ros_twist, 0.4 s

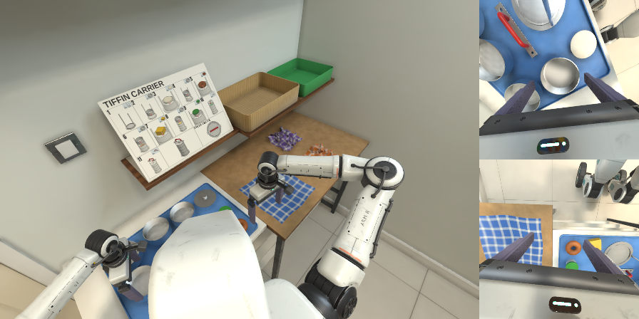R 379 -363 157, 0 0 -100, 0 100 0, 128. L 503 135 89, 0 0 -100, -96 29 0, 128. Base. Camera 38 -4 900, 59 -43 -69, -62 -78 -5

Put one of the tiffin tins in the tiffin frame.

right_twist: {linear: {x: 0.000, y: 0.000, z: 0.000}, angular: {x: 0.00, y: 0.00, z: 0.00}}
right_gripper: {position: 0.128}
left_twist: {linear: {x: -0.004, y: 0.003, z: -0.093}, angular: {x: 0.00, y: 0.00, z: 0.02}}
left_gripper: {position: 0.128}
cmd_vel: {linear: {x: 0.000, y: 0.000}, angular: {z: 0.000}}
